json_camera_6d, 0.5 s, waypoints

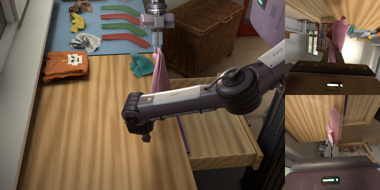R 53 -158 1108, 4 96 27, 99 -7 12, 3. L 55 10 1132, 30 -36 88, -95 -19 24, 19. Base. Camera 1717, 3 -76 -65
{"right": {"position": [0.053, -0.158, 1.108], "rotation": [-0.135, -0.262, 0.956, 0.990, -0.070, 0.120], "gripper": 0.003}, "left": {"position": [0.055, 0.010, 1.132], "rotation": [-0.083, 0.912, 0.402, -0.951, -0.193, 0.241], "gripper": 0.019}, "base": [0.000, 0.000, 0.000]}

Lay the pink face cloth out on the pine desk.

{"right": {"position": [0.054, -0.158, 1.108], "rotation": [-0.135, -0.263, 0.955, 0.990, -0.073, 0.120], "gripper": 0.000}, "left": {"position": [0.058, 0.006, 1.141], "rotation": [-0.083, 0.912, 0.402, -0.952, -0.192, 0.240], "gripper": 0.019}, "base": [0.000, 0.000, 0.000]}
